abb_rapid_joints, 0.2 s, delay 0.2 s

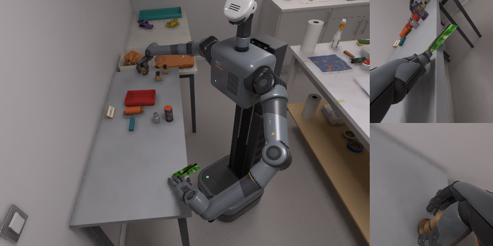R joints -24 60 32 59 73 -44 -9, 243 -850 908, 4 1 -100, 72 -69 2, 42, tips 17 17 124, 26 76 125, 6 76 125, -13 40 67. L joints 42 58 -72 65 -42 57 61, 535 216 856, 12 -17 -98, 16 98 -15, 27, tips 59 -103 74, 33 -141 98, 6 -152 103, -22 -144 97. Torso joints 748. Base. Camera 772 718 1873, -35 -63 -69, -84 53 -6
T_ROB_R: MoveAbsJ [-24.3,60.4,31.7,58.7,73.1,-44.1,-9.4], vmax, fine, tool0;
T_ROB_R: g_MoveTo 42.2;
T_ROB_R: Set_thumb [17.0,17.1,123.6];
T_ROB_R: Set_index [26.2,75.6,124.6];
T_ROB_R: Set_middle [5.6,76.0,124.5];
T_ROB_R: Set_ring [-13.1,40.0,66.9];
T_ROB_L: MoveAbsJ [41.8,58.4,-71.7,65.0,-42.0,57.2,61.0], vmax, fine, tool0;
T_ROB_L: g_MoveTo 26.7;
T_ROB_L: Set_thumb [58.5,-103.3,73.7];
T_ROB_L: Set_index [33.1,-141.1,98.2];
T_ROB_L: Set_middle [5.6,-151.7,103.3];
T_ROB_L: Set_ring [-21.9,-144.1,97.3];
Set_torso [748.2];
Set_base [0.0,0.0,0.0];

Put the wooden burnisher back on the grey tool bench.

T_ROB_R: MoveAbsJ [-24.1,60.5,31.5,58.6,73.0,-44.1,-9.4], vmax, fine, tool0;
T_ROB_R: Set_thumb [16.9,17.0,123.6];
T_ROB_R: Set_index [25.7,75.0,124.6];
T_ROB_R: Set_middle [5.6,76.1,125.0];
T_ROB_R: Set_ring [-13.1,39.9,67.0];
T_ROB_L: MoveAbsJ [41.5,58.9,-72.1,66.5,-43.0,53.7,64.2], vmax, fine, tool0;
T_ROB_L: g_MoveTo 27.4;
T_ROB_L: Set_thumb [58.3,-103.4,73.7];
T_ROB_L: Set_index [33.1,-139.1,100.2];
T_ROB_L: Set_middle [5.6,-157.0,93.9];
T_ROB_L: Set_ring [-21.8,-144.1,97.4];
